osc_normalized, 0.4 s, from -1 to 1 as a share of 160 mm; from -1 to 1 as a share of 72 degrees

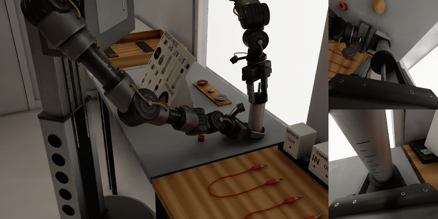R 618 129 20, 65 63 -41, 69 -72 -1, 73. L 617 131 164, 14 -4 -99, 50 87 4, 65. Base. Camera 689 -1084 748, -30 83 -47, 95 32 -2

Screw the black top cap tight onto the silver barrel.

[0.000, 0.000, 0.000, 0.000, 0.000, 0.000, -0.14, 0.010, -0.002, -0.033, 0.019, 0.081, 0.000, 0.00, 0.000, 0.000, 0.000]
